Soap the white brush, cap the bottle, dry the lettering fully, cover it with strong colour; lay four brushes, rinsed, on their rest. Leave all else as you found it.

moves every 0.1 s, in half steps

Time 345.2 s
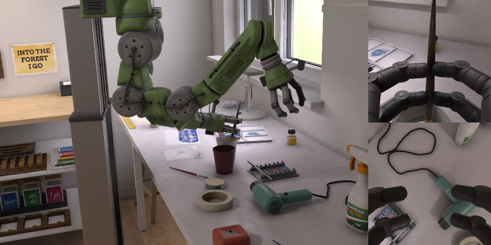C516 R574593585540591489454510412045t518469631i518531631m482531631r482469631e493587605 L541629682581529551553501416001t519509631i518492631m482491630r482510630e454614718

L458500523
L465498487
L486498460
L517500460
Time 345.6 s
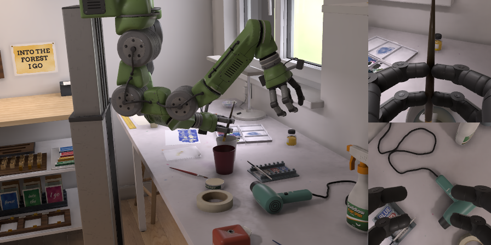C516 R574593586540591489454510412045t518469631i518531631m482531631r482469631e493587605 L535629681581529551553500415001t517509631i518492631m482491630r482510630e454614720

L538500479
L531498514
L510498541
L479498541
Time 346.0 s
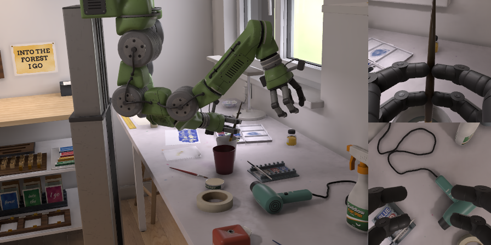C516 R574593585540591489454510412045t518469631i518531631m482531631r482469631e493587605 L541629683581529551553501415002t517509631i518492632m482491630r482510630e454614719

L459498521
L465498487
L486500460
L517500460
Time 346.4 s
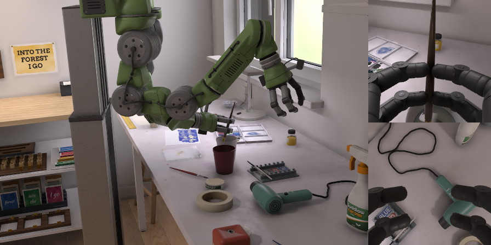C516 R574593586540591489454510412045t518469631i518531631m482531631r482469631e493587605 L535629681581529551553500415002t517509631i518492632m482491630r482510630e454614720

L540498480
L531498514
L510498541
L479500541
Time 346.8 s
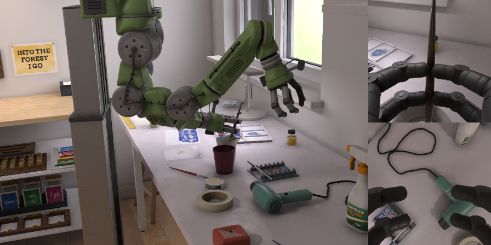C516 R574593585540591489454510412045t518469631i518531631m482531631r482469631e493587605 L541629682581529551553501415002t517509631i518492632m482491630r482510630e454614718

L458500523t501479479i500527480
L465498487
L487498459
L517500460
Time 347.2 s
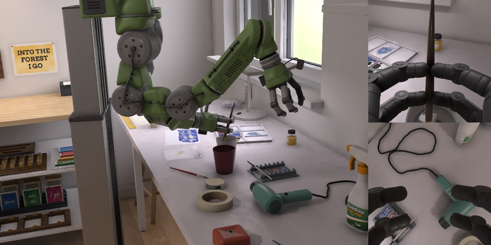C516 R574593586540591489454510412045t518469631i518531631m482531631r482469631e493587605 L535629681581529551553500415001t519509631i518491632m482491630r482510630e454614720

L538500479
L531500514
L510498541
L479498541
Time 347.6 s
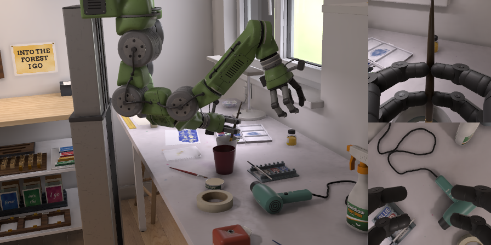C516 R574593585540591489454510412045t518469631i518531631m482531631r482469631e493587605 L541629682581529551553501416001t519509631i518491632m482491630r482510630e454615718

L458498523
L465500487
L486500460
L517498460
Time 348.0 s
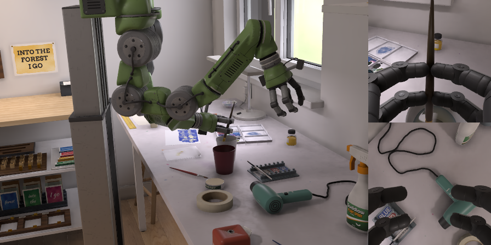C516 R574593586540591489454510412045t518469631i518531631m482531631r482469631e493587605 L535630681581529551553500415001t519509631i518491632m482491630r482510630e454614720

L537498477
L520498506
L491498525
L486498523
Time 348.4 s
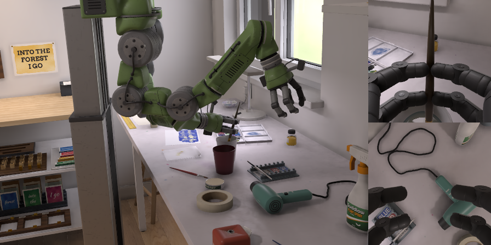C516 R574593585540591489454510412045t518469631i518531631m482531631r482469631e493587605 L539629681581529551553500415001t519509631i518491632m482491630r482510630e455614718

L493500510
hold
hold
hold
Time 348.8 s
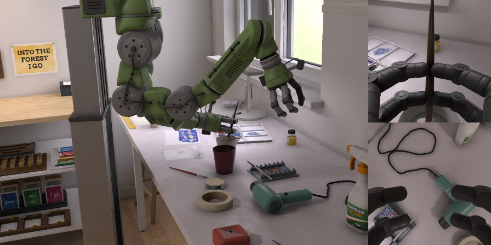C516 R574593585540591489454510412045t518469631i518531631m482531631r482469631e493587605 L538629682581529551553500415001t519509631i518491632m482491630r482510630e454614719

hold
L496488501
L496478501
L499462501
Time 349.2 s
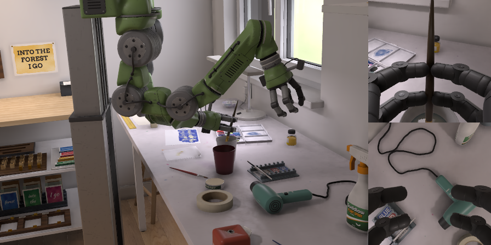C516 R574593585540591489454510412045t518469631i518531631m482531631r482469631e493587605 L538627682581529551553500415001t519509631i518491632m482491630r482510630e454614719

L500448500
L497438500
L497436500497500500500
L497446497490498501500
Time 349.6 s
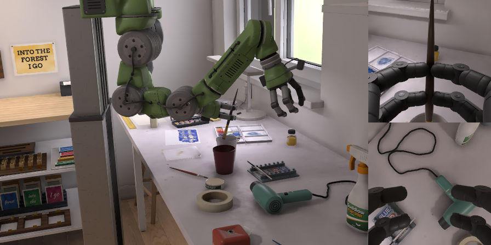C516 R574593585540591489454510412045t518469631i518531631m482531631r482469631e493587605 L538615682581530550553500415001t519509631i518491632m482491630r482510630e455611718

L499460493483498503500
L500478486472498506500
L501496479459496510500
L501516473449492514500
